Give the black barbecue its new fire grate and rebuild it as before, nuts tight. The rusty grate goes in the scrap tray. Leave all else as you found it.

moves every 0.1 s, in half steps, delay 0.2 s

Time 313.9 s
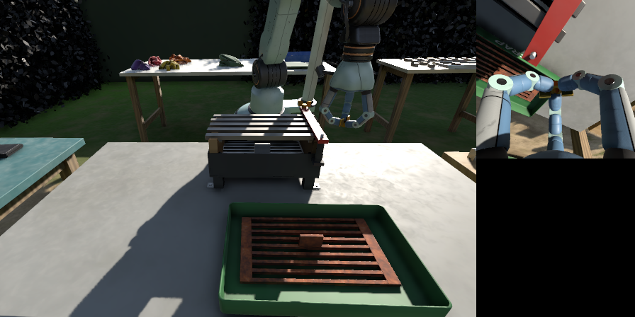C530 R564559390499600500600501506011t500488631i511506632m486507632e542468469

R472528503
R488530503
R496522502
R500512500500500502500
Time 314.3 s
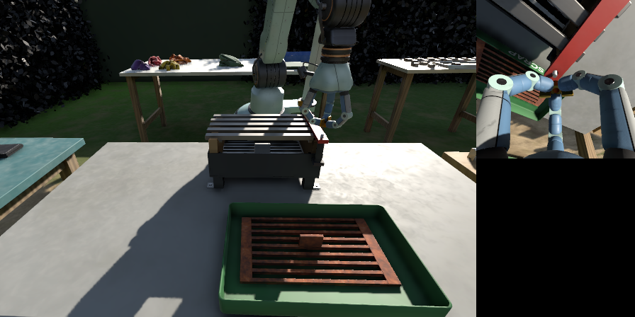C530 R553561391500600500600500505011t500488631i511506632m486507632e538466472

hold
hold
hold
R500502500
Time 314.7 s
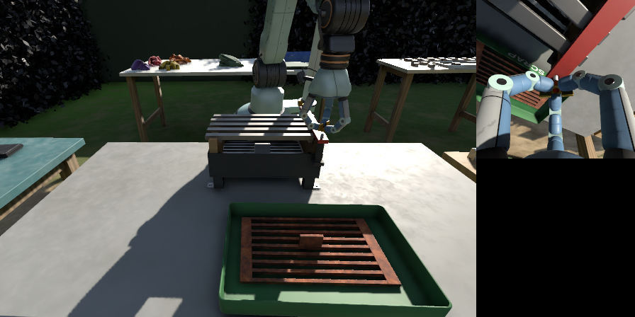C530 R552563392499600500600501505011t500488631i511506632m486507632e539467471

R498506500t500504498m513494491
R498510500
R500512500
R500512500
R500510500
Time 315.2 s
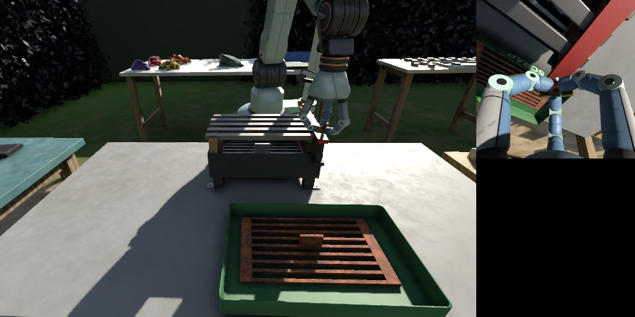C530 R552564392499600500600501505011t500488632i511506632m487507632e539467471

hold
hold
hold
hold
